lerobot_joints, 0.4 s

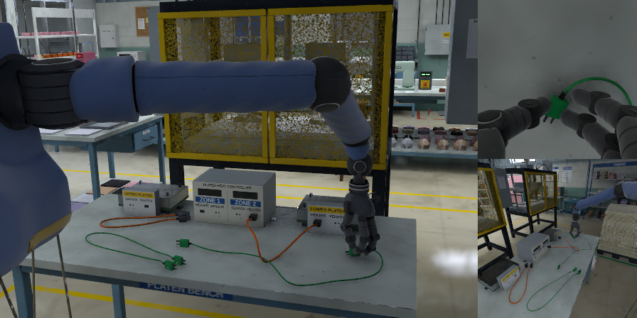R joints 95 67 -123 71 -63 10 -129, 704 -798 33, -1 0 -100, -71 -70 1, 19, tips 0 -20 177, 15 28 178, -15 15 176. Torso joints 824. Base. Camera -834 -929 700, 92 30 -24, 31 -95 -3
{"j1.pos": 94.7, "j2.pos": 67.3, "j3.pos": -123.1, "j4.pos": 71.0, "j5.pos": -63.4, "j6.pos": 10.4, "j7.pos": -129.0, "grip.pos": 13, "thumb_x.pos": 0.0, "thumb_y.pos": -20.2, "thumb_z.pos": 177.2, "index_x.pos": 15.2, "index_y.pos": 28.1, "index_z.pos": 178.1, "middle_x.pos": -15.2, "middle_y.pos": 14.7, "middle_z.pos": 175.9, "t1.pos": 824.3, "forward.pos": 0.0, "left.pos": 0.0, "turn_left.pos": 0.0}

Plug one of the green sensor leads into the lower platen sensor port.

{"j1.pos": 94.2, "j2.pos": 67.2, "j3.pos": -123.1, "j4.pos": 71.1, "j5.pos": -62.6, "j6.pos": 10.2, "j7.pos": -129.2, "grip.pos": 3, "thumb_x.pos": 0.0, "thumb_y.pos": -12.5, "thumb_z.pos": 174.5, "index_x.pos": 15.2, "index_y.pos": 28.7, "index_z.pos": 177.9, "middle_x.pos": -15.2, "middle_y.pos": 1.0, "middle_z.pos": 169.9, "t1.pos": 823.6, "forward.pos": 0.0, "left.pos": 0.0, "turn_left.pos": 0.0}
